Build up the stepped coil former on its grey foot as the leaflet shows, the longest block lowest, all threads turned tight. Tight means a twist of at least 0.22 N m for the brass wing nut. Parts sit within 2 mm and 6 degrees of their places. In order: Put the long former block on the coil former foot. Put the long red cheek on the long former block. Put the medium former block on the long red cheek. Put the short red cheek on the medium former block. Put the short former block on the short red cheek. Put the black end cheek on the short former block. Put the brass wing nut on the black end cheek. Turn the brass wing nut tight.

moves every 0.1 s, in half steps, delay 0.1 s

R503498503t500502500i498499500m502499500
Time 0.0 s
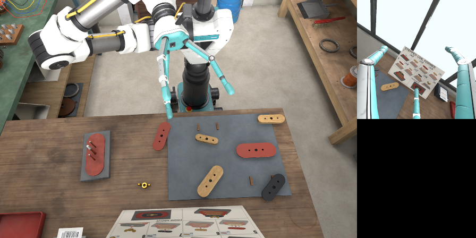C561 R502601317525531408403505475175t500404700i583548700m417548700e403611375

Rt500506500i494496501m506496501
Rt500524506i477487506m510495502
Rt500527506i476486506m510494502
Rt500527504i476486504m509495501
Rt500528502i476486502m508495500
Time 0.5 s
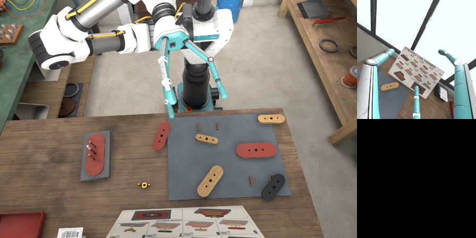C561 R502601317525532408403505475140t500427705i563536705m427542702e403611375

Rt500527500i476486500m507496499
Rt500527498i476487498m508496499
Rt500527496i477487497m508495499
Rt500526495i477487495m508495499
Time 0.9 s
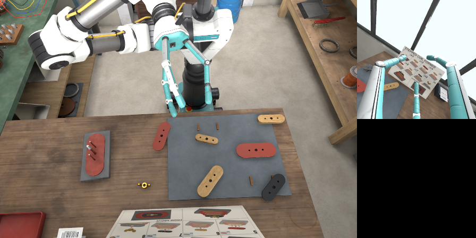C561 R502601317525532408403505475083t500464705i531518706m438536701e403611375

Rt500520496i482489495m507496499
Rt500511497
hold
hold
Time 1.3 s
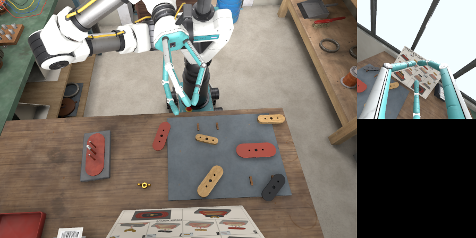C561 R502601317525532408403505475038t500493700i507504700m447531700e403611375

hold
hold
R504496504
R506494506
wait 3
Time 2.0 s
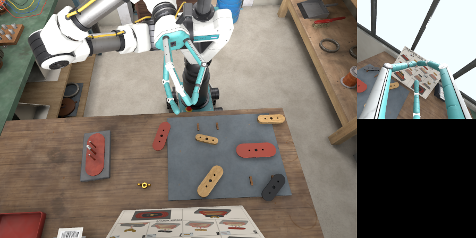C561 R503601318525531408403505475037t500494699i506504700m447530700e404611374

hold
R503488506e494506500
R500474508497500500500e500502497
R502458510e501492499
R503444511e504480501
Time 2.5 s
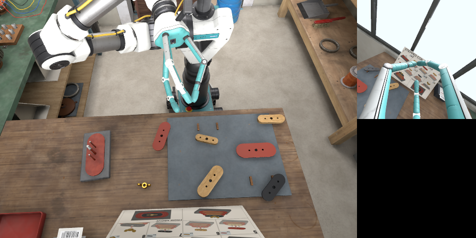C561 R503598318525531408403505475037t500494699i506504700m447530700e404610374

R503434508e506472503
R503434506e504466507
R503436503e500466511
R501444501e497466514
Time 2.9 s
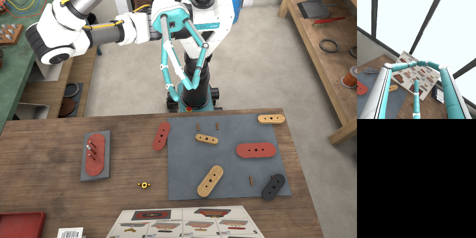C561 R503587319525531408403505475037t500494699i506504700m447530700e406605374

R501446501e496466516
R501446501e495464517
R504442501e496462516
R503444500e497464514
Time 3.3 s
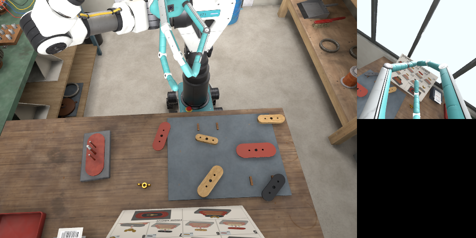C561 R502578319525530408403505475037t500494699i506504700m447530700e407597376

R503452500e496468513
R503450500e496466513
R503448500e497464511
R504444499e499462510
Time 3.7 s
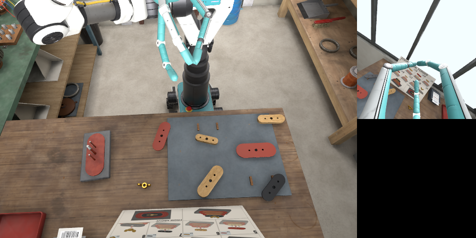C561 R502569319525531408403505475037t500494699i506504700m447530700e408590378

R503450497e497466509
R503460497501500501500e493470510
R503476497e494484506
Re497500500
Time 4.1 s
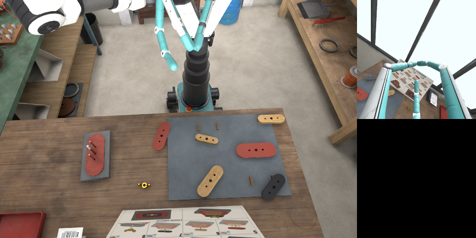C561 R503561318525531408403505475037t500494699i506504700m447530700e408583379

hold
hold
hold
hold
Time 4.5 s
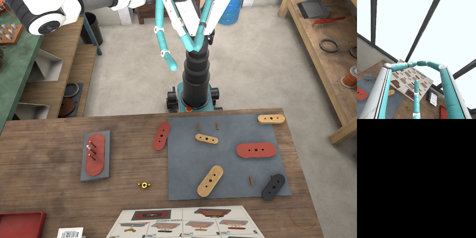C561 R503561317525532408403505475037t500494699i506504700m447530700e409582378

hold
R503498503
B502506500
B507519500
R510498501500500500500 B513534500
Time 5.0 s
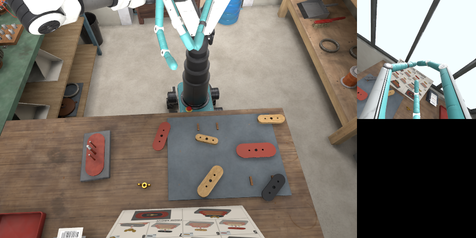C561 R502561318525531408403505475037t500494699i506504700m447530700e410582378

B517546500
B519550500
B518547501
B515538501
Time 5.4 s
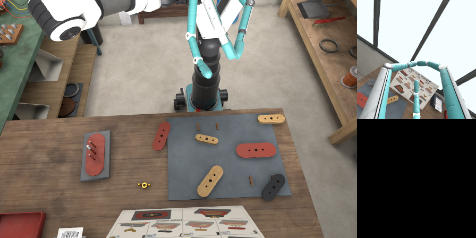C561 R522561312525531408403505475037t500494699i506504700m447530700e430581371

B510524500
hold
hold
R479498505
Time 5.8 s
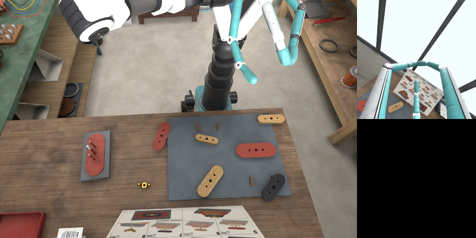C561 R537561308525532408403504475037t500494699i506504700m447530700e439583370

hold
hold
hold
hold
